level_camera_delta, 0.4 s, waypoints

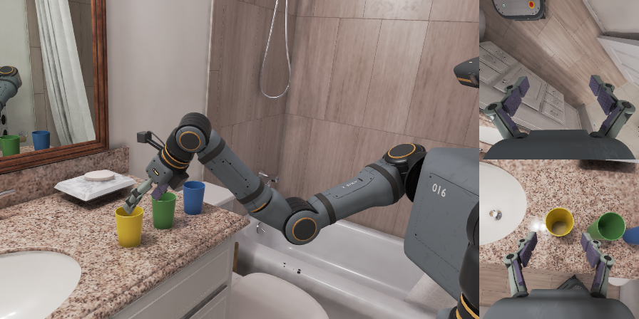R -195 360 781, -51 82 27, 47 0 88, 81. L 217 341 227, 0 100 0, 20 0 -98, 106. Camera 484, 2 29 96, 100 -8 0

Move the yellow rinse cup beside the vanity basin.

R503438499500500499525 L500500500500500500500
